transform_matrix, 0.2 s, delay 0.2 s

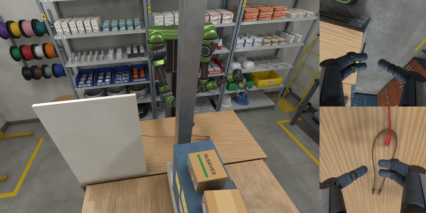R 613 -67 71, -1 0 -100, -100 4 1, 21, tips 0 -20 129, 12 19 130, -12 19 130. L 304 522 152, 22 4 -97, -17 98 0, 22, tips 0 20 130, 12 -19 131, -12 -19 130. Base. Camera 1509 -368 1113, -78 8 -63, 13 99 -3
right matrix: -0.039 -0.999 -0.013 0.613 -0.999 0.039 0.005 -0.067 -0.004 0.013 -1.000 0.071; gripper: 0.021; thumb: 0.000 -0.020 0.129; index: 0.012 0.019 0.130; middle: -0.012 0.019 0.130
left matrix: -0.960 -0.174 0.221 0.304 -0.170 0.985 0.039 0.522 -0.224 0.000 -0.975 0.152; gripper: 0.022; thumb: 0.000 0.020 0.130; index: 0.012 -0.019 0.131; middle: -0.012 -0.019 0.130
base: 0.000 0.000 0.000

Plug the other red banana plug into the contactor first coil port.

right matrix: -0.039 -0.999 -0.013 0.614 -0.999 0.039 0.005 -0.068 -0.004 0.013 -1.000 0.048; gripper: 0.022
left matrix: -0.960 -0.174 0.221 0.304 -0.170 0.985 0.039 0.522 -0.224 0.000 -0.975 0.151; index: 0.012 -0.020 0.130; middle: -0.012 -0.020 0.130
